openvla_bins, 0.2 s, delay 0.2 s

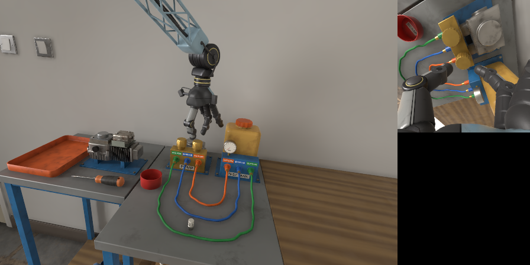R -1 -3 813, -7 93 35, 58 -25 78, 44, tips 0 -35 176, 30 123 158, 0 33 178, -30 121 160. Camera 457, 8 -93 -35

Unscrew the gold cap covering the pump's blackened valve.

127 138 132 128 128 128 75 128 128 128 128 128 128 128 128 128 128 128 128
